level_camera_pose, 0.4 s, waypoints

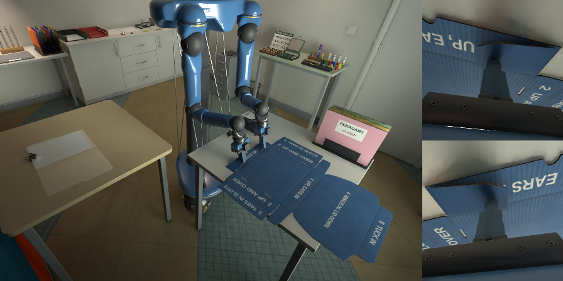R 208 823 925, 24 97 -11, 70 -9 71, 0. L 344 826 1059, 16 95 -28, 71 9 70, 0. Base. Camera 856, 3 60 80, 100 -5 0
R552706481524597489570491571000 L586707515516595472571509570000 B500500500

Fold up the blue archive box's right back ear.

R554692477530593481571491570000 L589692512520593469570509570000
